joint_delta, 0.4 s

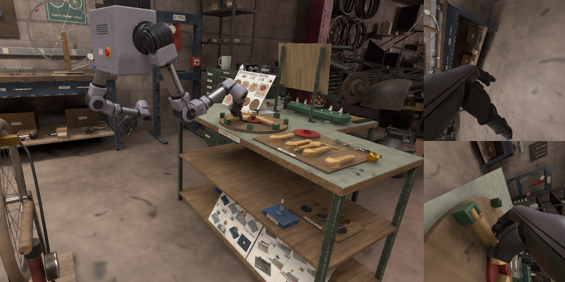R joints 21 -4 94 30 -78 -86, 608 -158 849, 54 -6 -84, 18 98 4, 23, tips 14 25 125, 22 63 126, 5 64 126, -12 43 56, -28 40 51. L joints -20 12 95 -24 -95 69, 188 446 668, -52 1 -85, -22 -97 12, 96, tips 15 12 123, 26 -105 124, 5 -106 125, -16 -106 122, -40 -102 103. Torso joints 433. Base. Camera -527 -1186 1232, 63 70 -33, 75 -66 4

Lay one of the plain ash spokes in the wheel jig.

R499500498501502499511t501493499i501510499m500508499r500499503l500499503 B500500500
